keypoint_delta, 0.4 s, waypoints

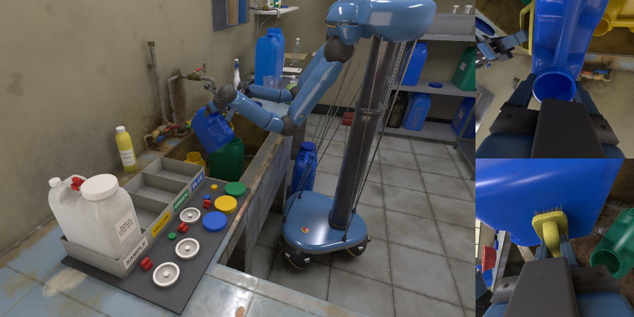R -66 603 1355, -42 58 -70, -32 62 71, 24. L -126 484 1202, -35 61 71, -79 22 -57, 76. Base. Camera 1039, -1 53 85, 100 1 0

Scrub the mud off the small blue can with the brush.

R508453468497507508504495494 L501500497512496512497497497 B500500500
